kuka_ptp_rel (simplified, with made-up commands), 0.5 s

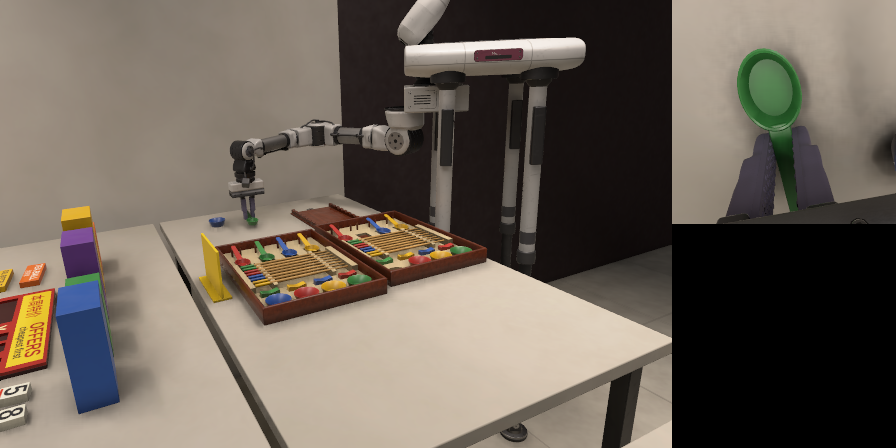R joints 31 91 -92 93 -89 88 -60, 769 142 30, 0 0 -100, 85 53 0, 14. Torso joints 579. Base. Camera 238 1712 492, 14 -94 -30, -99 -13 -4

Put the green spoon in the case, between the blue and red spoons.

PTP_REL {A1 1.92, A2 3.82, A3 4.66, A4 14.01, A5 4.58, A6 3.03, A7 12.10}
GRIP(8.9)
SET_torso({t1 2.2})
